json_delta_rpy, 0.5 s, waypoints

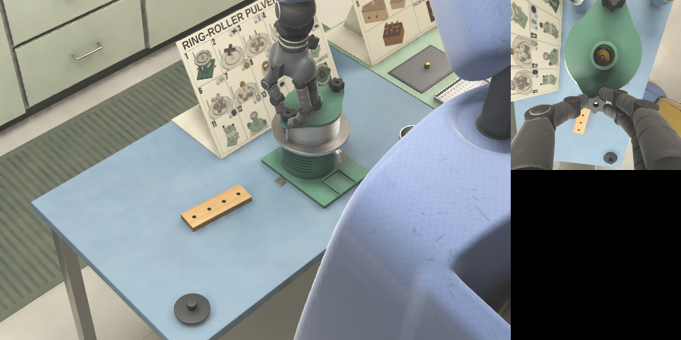R 708 -247 211, 0 0 -100, -97 -23 0, 19, tips 0 -23 176, 15 15 177, -15 23 178. Base. Camera -312 582 1360, 57 -41 -71, -58 -82 1

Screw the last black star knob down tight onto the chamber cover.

{"arm": {"position": {"x": -2.0, "y": 0.1, "z": 0.4}, "rotation": {"roll": 0.1, "pitch": 0.1, "yaw": -54.6}, "grip": 0.03, "thumb": {"thumb_x": 0.0, "thumb_y": 10.9, "thumb_z": -3.8}, "index": {"index_x": 0.0, "index_y": -6.6, "index_z": -2.7}, "middle": {"middle_x": 0.0, "middle_y": -9.6, "middle_z": -2.9}}}
